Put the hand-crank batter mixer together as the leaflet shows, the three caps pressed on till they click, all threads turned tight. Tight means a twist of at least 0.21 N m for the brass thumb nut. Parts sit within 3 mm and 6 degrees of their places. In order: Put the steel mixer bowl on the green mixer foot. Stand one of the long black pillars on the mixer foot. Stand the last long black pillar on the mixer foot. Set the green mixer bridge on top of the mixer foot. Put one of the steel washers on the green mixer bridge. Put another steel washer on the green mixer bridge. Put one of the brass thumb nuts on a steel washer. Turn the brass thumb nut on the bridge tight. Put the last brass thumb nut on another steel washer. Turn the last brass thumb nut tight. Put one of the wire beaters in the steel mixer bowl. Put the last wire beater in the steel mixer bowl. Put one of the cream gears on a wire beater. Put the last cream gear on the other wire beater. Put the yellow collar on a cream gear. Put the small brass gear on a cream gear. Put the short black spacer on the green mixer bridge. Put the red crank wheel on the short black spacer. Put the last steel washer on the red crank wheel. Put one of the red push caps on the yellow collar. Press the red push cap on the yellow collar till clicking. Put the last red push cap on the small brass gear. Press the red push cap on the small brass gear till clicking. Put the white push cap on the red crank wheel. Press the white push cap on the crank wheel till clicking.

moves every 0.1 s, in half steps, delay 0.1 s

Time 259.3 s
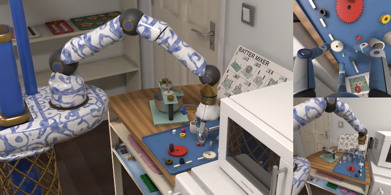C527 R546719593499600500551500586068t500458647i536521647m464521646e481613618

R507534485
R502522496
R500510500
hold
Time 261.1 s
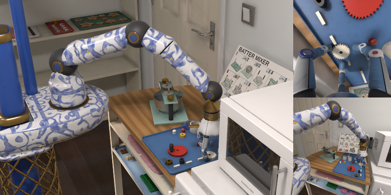C527 R547732590500600500552500586062t500461647i534519647m466520647e485623615

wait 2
R500504500500500500500
Rt500505500i496498500m504497500
hold
Rt500505500
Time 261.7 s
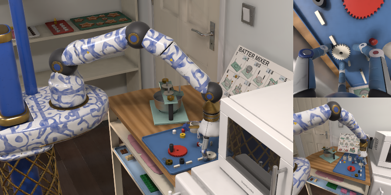C527 R547733590500600500551500586062t500461647i534519646m466519647e485624614

Rt500505500i496498500m504498500
Rt500505500i496498500m504498500
Rt500505500m504498500
Rt500505500i496498500m504498500
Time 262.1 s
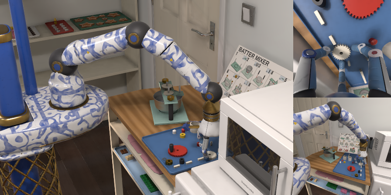C527 R548733590500600500551500586051t500468647i531517646m471517646e485624614

Rt500505500i496498500m504498500
Rt500505500m504498500
Rt500505500i496498500m504498500
Rt500501499i499500500m499500500
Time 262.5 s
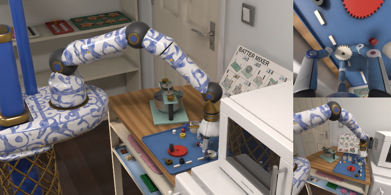C527 R548733590500600500551500586042t500474647i528516646m474515647e485624614

Rt500504498i496498499m504497498
Rt500507497i492495498m508495497
Rt500509497i489493497m512493496
hold
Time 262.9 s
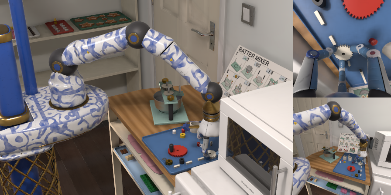C527 R547733590500600500551500586040t500476646i527516646m475515646e485624614

Ri490494497
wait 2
R500490498
R498476502
R494460516500496500500
R489452533500492500500
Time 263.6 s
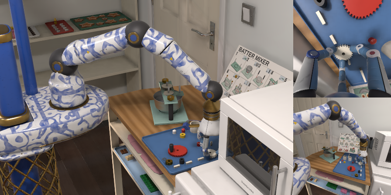C527 R547731590500600500551500586040t500476646i527515646m476515646e485622615

R480450558500488500500
R472452580500484500500
R467454591500480502500
R467456597500478502500
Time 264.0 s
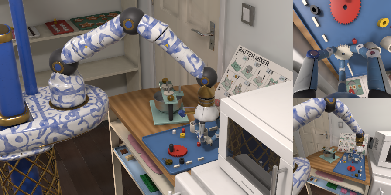C527 R543721601501600500544500590040t500476646i527515646m476515646e480611621

R468458599502476502500e467448553
R468458599502474502500
R466458599500472502500
R466456599500472502500
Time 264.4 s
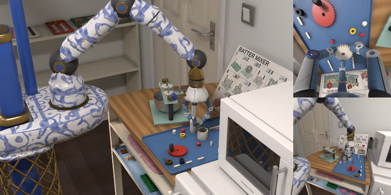C527 R536712621501600500528500596040t500476646i527515646m476515646e473599631

R466458599502472502500
R467458597502472502500
R467458597500472502500
R466458599500474500500
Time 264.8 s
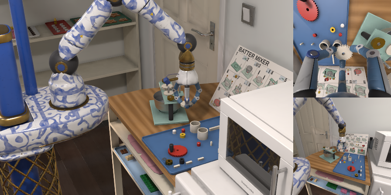C527 R529703642500600500508500600040t500476646i527515646m476515646e465591639

R466458599502476500500
R467458597502478502500
R469462591500482502500
R474470582500484502500
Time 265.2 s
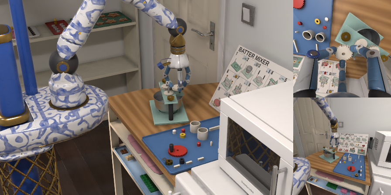C527 R522694662501600500490500600040t500476646i527515646m476515646e457586646

R478488564502488500500
R483506547502492500500
R492516525
R499516508i489494496m510493496
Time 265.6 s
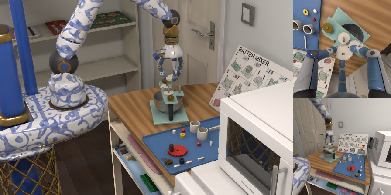C527 R517691676500600500481500598040t500476646i527515646m476515646e454584650

R500510500
hold
hold
hold
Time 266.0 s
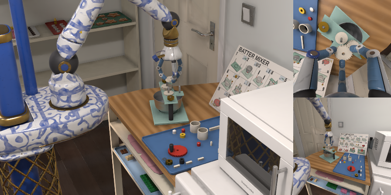C527 R516694677500600500481500598039t500476646i527515646m476514646e455585651

hold
R497504494500504500500
R491508487500510500500
R488512481500514500500
R486512481500516500500
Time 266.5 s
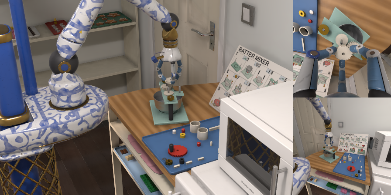C527 R515695675500600500486500599039t500476646i527515646m476514646e455585650

R488510483500514500500
R489508487500508500500
R495508491
R496508496
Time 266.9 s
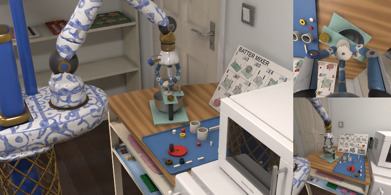C527 R513697672500600500494500600039t500476646i527515646m476514646e453584650

R498506498
R500504500
R500504500
R500506500
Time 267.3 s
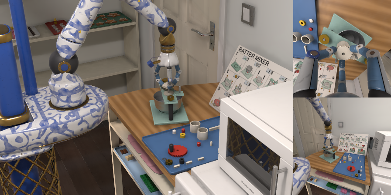C527 R513698672500600500494500600039t500476646i527515646m476514646e454584650

R500506500
R500506500
R500504500
hold
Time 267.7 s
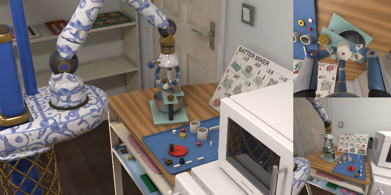C527 R513700672500600500493500600039t500476646i527515646m476514646e455585650

hold
R500506500
R500516500
R500524500
R500526500
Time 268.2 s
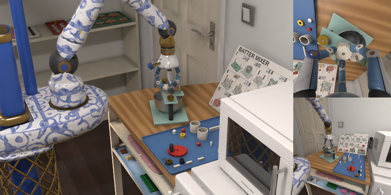C527 R513701672500600500494500600039t500476646i527515646m476514646e456585650

R500520500
R500514500
Rm511495496
hold
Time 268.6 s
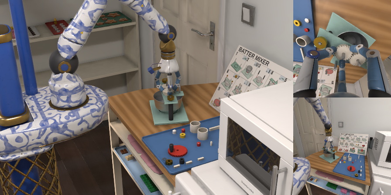C527 R513706672500600500494500600039t500476646i527515646m476514646e458587651

hold
R498502500t500506498i492495497m508496497
Rt500502499i497498499m503498499
Rt500499500i501500500m499500500
Rt500499500i501501500m499500500
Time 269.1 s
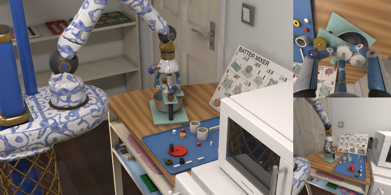C527 R513706672500600500494500600040t500475646i527515646m475515646e458587651

Rt500498500i502501500m499501500
Rt500498500i502501500m498501500
Rt500493500i505503500m495503500
Rt500489500i507504500m492504500
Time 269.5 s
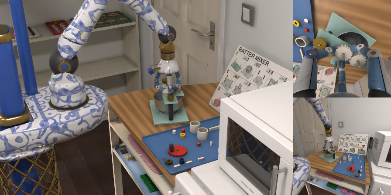C527 R513706672500600500494500600045t500473646i529516646m473515646e458587651

Rt500490500m494503500
Ri502501501
Ri499500501
Rt500497500
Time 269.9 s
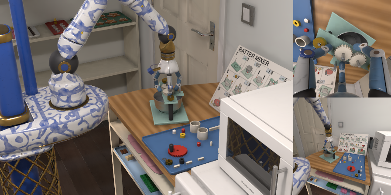C527 R513706672500600500494500600061t500463646i535520646m466519646e458587651

hold
hold
R500484498t500497501
R502468496500502500500t500496501
R503452490500506500500
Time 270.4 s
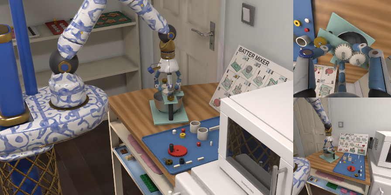C527 R513704672500600500494500600062t500461647i533520647m466519646e458587651

R506448478500512500500t500503500i497498500m502499500
R511460449500520500500t500510500i492495500m507496500
R518480421500528500500t500513500i489494500m510494500
R523500412500534502500t500512500i494496500m510494500
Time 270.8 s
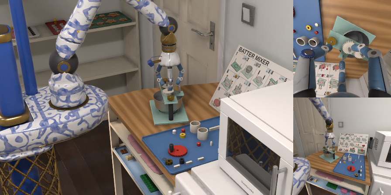C527 R514695664501600500505500600052t500466647i529517647m470517646e453583648

R522512416500536500500t500506500i495497500m504498500
R520520422500538500500t500501500i499499500
R515522425500538500500t500504498i494496498m504498498
R517526425498536500500t500501500i498499500m502499500
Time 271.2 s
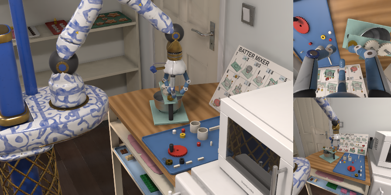C527 R519698647500600501531500595038t500474647i523513647m476514646e455584643

R517532427498536500500t500503499i497498499m503499499
R517544427500536500500t500505499i494497498m505497499
R517556431500536498500t500499500i501501500m500500501
R513568445498530498500
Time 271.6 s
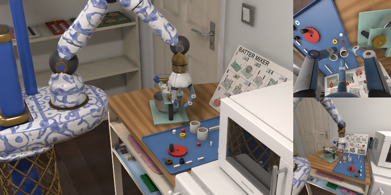C527 R523706632499600500554500584027t500479646i518510645m481511645e462589638

R507574465498524500500
R502568482500514500500i502501501
R501556494
R500538500
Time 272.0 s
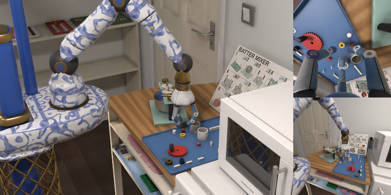C527 R524720625499600500566500575033t500475646i521513646m479512647e471597635

R500522502
R500510500
hold
R500500500
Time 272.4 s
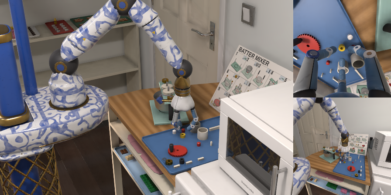C527 R524725626500600500566500575034t500475646i522513647m479512647e474600635

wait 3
R500508500
R498516498
R498524498
R496526498
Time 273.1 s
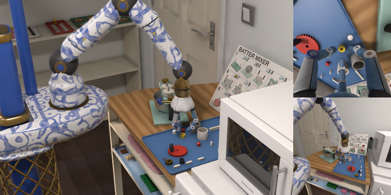C527 R524727626500600500566500575034t500475646i522513647m479512647e474601634

R498524500
R498520500
R500516500
R500510500
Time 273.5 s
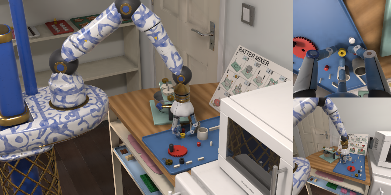C527 R524732625500600500566500575034t500475646i522513647m479512647e477603634

hold
Rt500502500i498499500m503499500
Rt500504500i496497500m505497500
Rt500504500
